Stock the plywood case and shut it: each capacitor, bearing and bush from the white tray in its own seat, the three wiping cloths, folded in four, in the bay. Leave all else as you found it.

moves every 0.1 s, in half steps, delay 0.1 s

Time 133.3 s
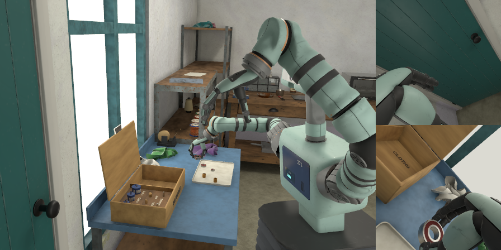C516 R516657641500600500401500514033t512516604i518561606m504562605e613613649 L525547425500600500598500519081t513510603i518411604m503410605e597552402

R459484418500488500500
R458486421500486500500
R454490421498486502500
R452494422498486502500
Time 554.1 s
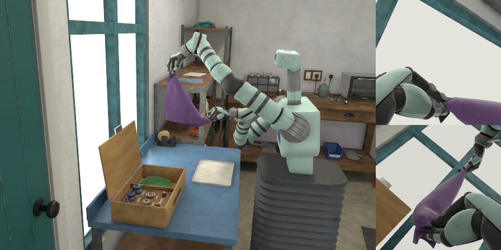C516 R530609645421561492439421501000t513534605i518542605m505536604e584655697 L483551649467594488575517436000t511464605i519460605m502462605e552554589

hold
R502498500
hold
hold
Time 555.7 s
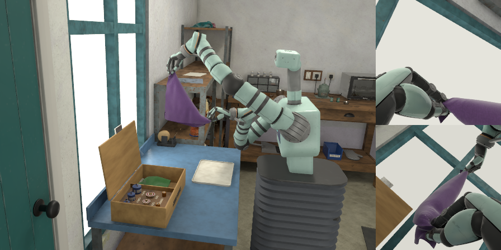C516 R530609644421561493438421501000t513534605i518542605m505536604e584655697 L483551649467594488574518435000t511464605i519460605m502462605e552554590

R500500500 L508496500498504500500
R498504502 L512496500496510501500
R496506503 L514496499496514501500
R495508503 L514496499496518499500
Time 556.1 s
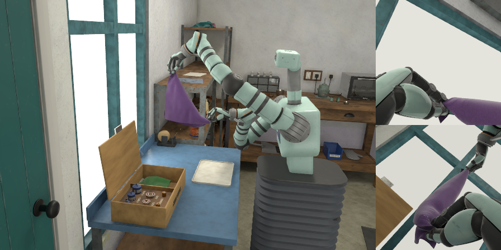C516 R529610645421561493438421501000t513534605i518542605m505536604e585655699 L485551649466593488570517430000t511464605i519460605m502462605e551554588

R493508505 L516494499496520499500
R493508505 L516494499496520499500
R493510505 L516494499496518499500
R493510505500500502500 L516494499496518499500
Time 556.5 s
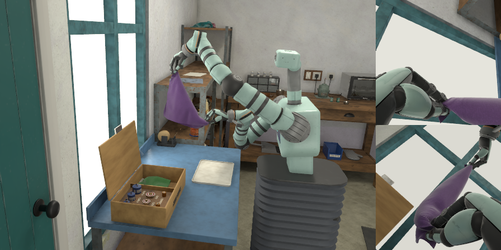C516 R527613646421561493438421502000t513534605i518542605m505536604e586655702 L487550649466593490559513420000t510464605i519460605m502462605e551554587

R493510504 L516494499496520499500
R493508504 L516496499496520499500
R493508504 L516496499496518499500
R493510505 L518494498495518497500
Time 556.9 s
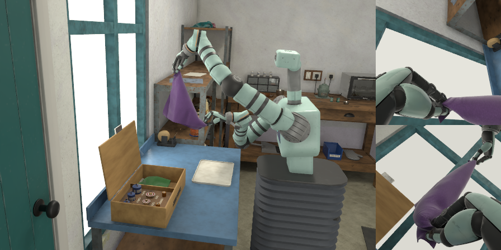C516 R525615647421561493439421501000t513534605i518542605m505536604e587655705 L490550649465593492547510412000t510464605i519460605m502461606e550555586

R495508505 L516494499496518499500
R496506503 L514496499498514498500
R496504503 L510496500498510498500
R498502502e496494509 L508496498498508500500
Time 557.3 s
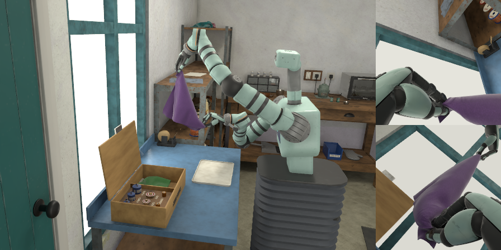C516 R523617648421561493439421501000t513534605i518542605m505536604e587655707 L492549649465594494537507407000t510464605i519460605m502461606e550555586

Re495494507
R502498500
hold
hold
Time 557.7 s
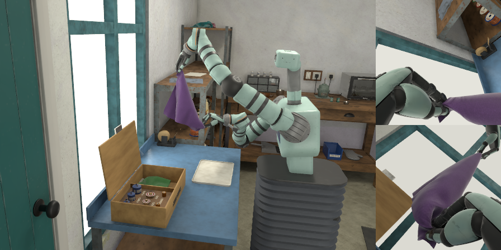C516 R523618648421561493439421501000t513534605i518542605m505536604e587655708 L493549649465593494535507407000t510464605i519460605m502461606e550555586

hold
Rt502520491i498487494m499497498
Rt501506496i499500499m499507500
Rt500491499i500512500m500519501
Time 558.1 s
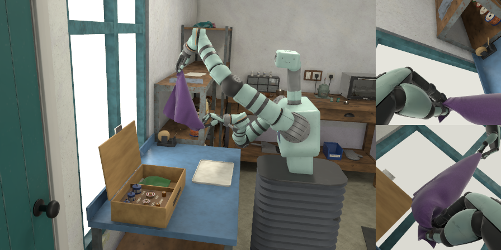C516 R523618648421561493439421501000t513535605i518543606m504536604e587655708 L493549649465593494535507407000t510464605i519460605m502461606e550555586

Rt500485500i499516500m499522502
Rt500483501i499515499m499521502
Rt499490500i500509499m499510500
Ri500503500m500503500
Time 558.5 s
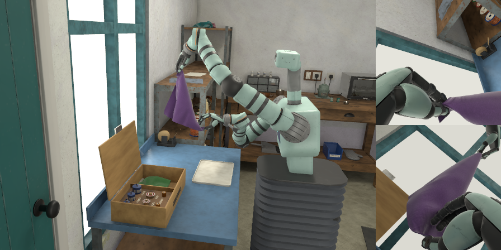C516 R523618648421561493439421501027t513520605i517559605m503559605e587655708 L493549649465593494535507407000t510464605i519460605m502461606e550555586

hold
hold
hold
Rt500500501
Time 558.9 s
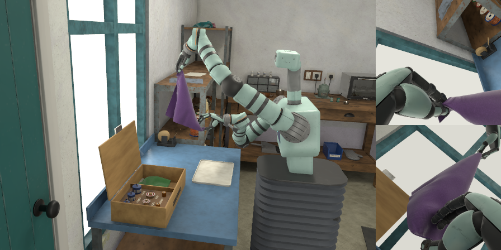C516 R523618648421561493439421501027t512519604i518559605m504559605e587655708 L493549649465593494535507407000t510464605i519460605m502461606e550555586

hold
R505496503t500499500i500501500m500501500 L504498499500502500500
R513492512497496496500 L506498499500504500500
R519488525492492491500t500498500i500502500m500502500 L506498499498506500500
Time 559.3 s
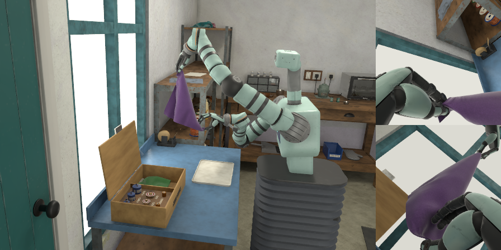C516 R524617649422562491438422501028t512519604i518560605m504560605e588655709 L493549649465594494534507406000t510464605i519460605m502461606e550555586

R522486538487488486500i500502500m500502500 L508496500498510500500
R520486549485486485500t500498500i500502500m500502500e520500541 L508496500498512500500
R516488552482484483500e520494551 L508498498498512500500
R512488553482484483500t501498500i500502500m500502500 L508498498498512500500
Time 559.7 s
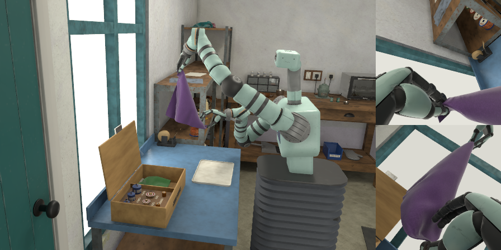C516 R528615659431568476429430503033t512517604i518562605m503562605e592656717 L494549649464593496526506404000t510464605i519460605m502461606e550555586

R508488551482484483500 L508498498498512500500
R508486551482482483500t500498500i500502500m500502500 L508498498498512500500
R510488551482482483500 L508498498498514500500
R508488551482484483500t500498500i500502500m500502500 L510496498500514500500
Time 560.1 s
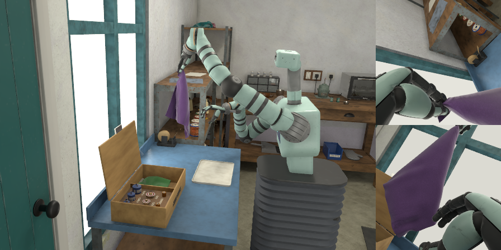C516 R530613670445572458420440501036t513515604i518564606m503564605e597652729 L495549649464593498517504401000t510463605i519460605m502461606e550555587

R506488550480484483500i500501500 L510496498500512500500
R503488546480486482500i500501500 L507498496498512500500
R496490544482488479500 L507498496498512500500
R488490541482490479500 L509498496498512502500
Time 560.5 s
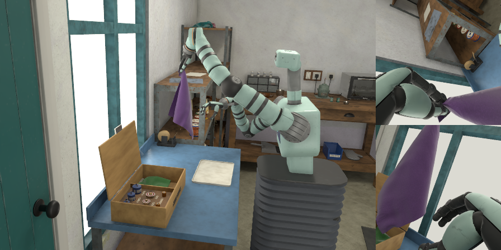C516 R530611680461572442412452500039t513514605i518565606m503565605e602647740 L496549650464593501507504400000t510463605i519460605m502461606e550556587

R481490538482492479500 L509498496498512500500
R477490537482494479500 L507498496498512500500
R474490536481496477500 L507496496498514500500
R474490536481496477500 L509496496498514500500
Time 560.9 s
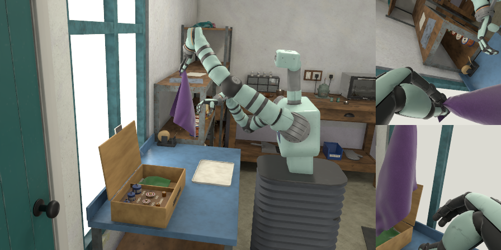C516 R526610689476568430405468501039t513514605i518565606m503565605e602642745 L497549649463593503497502400000t510463605i519461605m502461606e550555588

R474490536481496477500 L510498498498512500500
R474490536481496477500e483478505 L507498496498512500500
R474490534481496477500e480478502 L507498496500512500500
R476490533484496479500 L507498496500512500500
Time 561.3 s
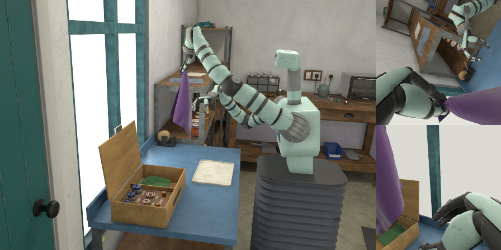C516 R520608697490560420401485501039t513514605i518565606m503565605e599636747 L498549650463593505488501401000t510463605i519461605m502461606e551555589

R479492529484496481500 L507498495498512500500
R482494524487496484500 L507498496498508500500
R487492519489498488500 L507498496500506500500
R492494512494500491500 L507498495500504500500
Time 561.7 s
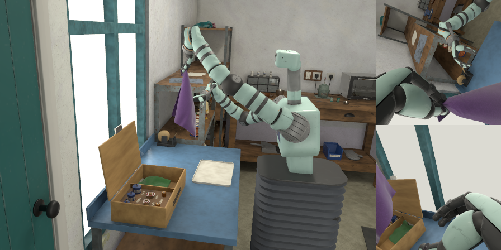C516 R516607703500551414400498499039t513514605i518565606m503565605e596632748 L499549650464593507481500402000t510463605i519461605m502460606e551554591

hold
R502496498500500500500
hold
R502498498
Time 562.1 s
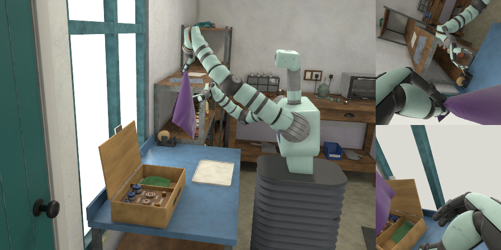C516 R515606703501550414400500499039t513514605i518565606m503565605e596631748 L499549650464593507481500402000t510463605i519461605m502460606e551555591

hold
hold
R501498496 L503498495
R501498494 L503498493
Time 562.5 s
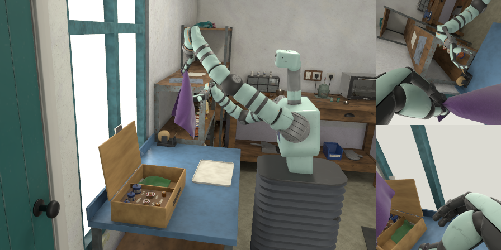C516 R515607703501550414400500499039t513514605i518565606m503565605e596631748 L499549650464593507481500402000t510463605i519461605m502460606e551555591

hold
hold
hold
hold
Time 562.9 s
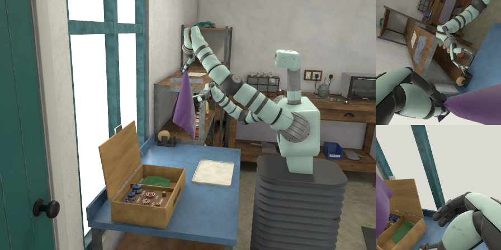C516 R515607703501550414400500499039t513514605i518565606m503565605e596631748 L499549649464593507481500402000t510463605i519461605m502460606e551555591

hold
hold
hold
hold
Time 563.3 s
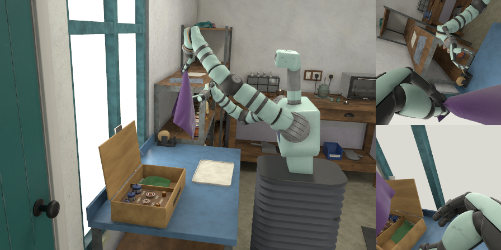C516 R515607703501550414400500499039t513514605i518565606m503565605e596631748 L499549649464593507481500402000t510463605i519461605m502460606e551555591

hold
hold
hold
hold
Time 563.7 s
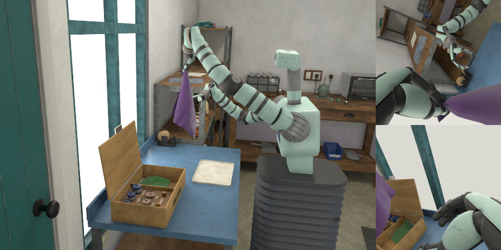C516 R515607703501550414400500499039t513514605i518565606m503565605e596631748 L499549649464593507481500402000t510463605i519461605m502460606e551555591

hold
hold
hold
hold
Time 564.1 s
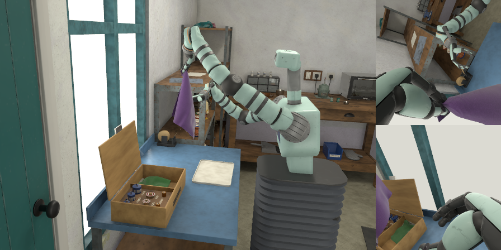C516 R515607703501550414400500499039t513514605i518565606m503565605e596631748 L499549649464593507481500402000t510463605i519461605m502460606e551555591

hold
hold
hold
hold
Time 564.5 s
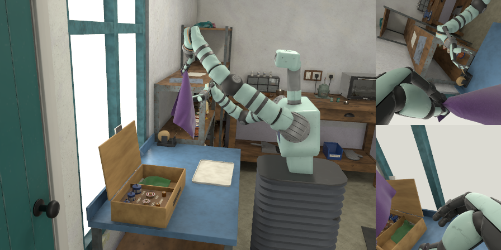C516 R515607703501550414400500499039t513514605i518565606m503565605e596631748 L499549649464593507481500402000t510463605i519461605m502460606e551555591

hold
hold
hold
hold
